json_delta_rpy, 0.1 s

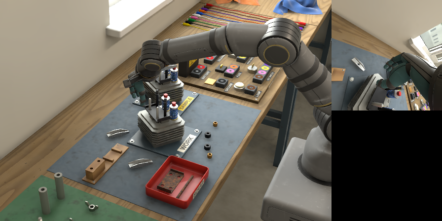R 598 40 135, -5 -6 -100, 79 -61 0, 38, tips 13 15 105, 17 64 106, 3 66 105. Base. Camera 9 1082 887, 36 -75 -55, -90 -44 2

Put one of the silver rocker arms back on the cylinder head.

{"arm": {"position": {"x": 8.5, "y": 3.2, "z": -10.2}, "rotation": {"roll": 0.6, "pitch": -0.5, "yaw": -0.5}, "grip": 0.39, "thumb": {"thumb_x": 0.0, "thumb_y": 0.9, "thumb_z": 0.0}, "index": {"index_x": 0.0, "index_y": -2.2, "index_z": 0.1}, "middle": {"middle_x": 0.0, "middle_y": -3.7, "middle_z": 0.0}}}
